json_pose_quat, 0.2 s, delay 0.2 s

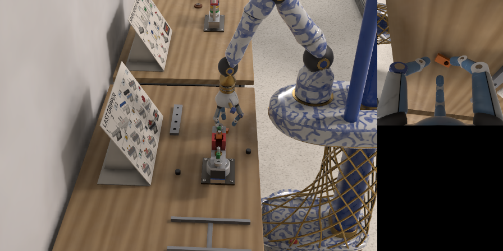R 398 78 902, 0 -1 -100, 97 -24 1, 46, tips 0 -31 146, 27 15 146, -27 15 147. Base. Camera 408 1770 2142, 7 -80 -60, -100 -7 -2
{"arm": {"position": [0.398, 0.078, 0.902], "rotation": [0.003, 0.789, 0.615, 0.000], "gripper": 0.046, "thumb": [0.000, -0.031, 0.146], "index": [0.027, 0.015, 0.146], "middle": [-0.027, 0.015, 0.147]}, "base": [0.000, 0.000, 0.000]}

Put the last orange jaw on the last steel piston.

{"arm": {"position": [0.398, 0.079, 0.898], "rotation": [0.003, 0.789, 0.614, 0.001], "gripper": 0.047}}
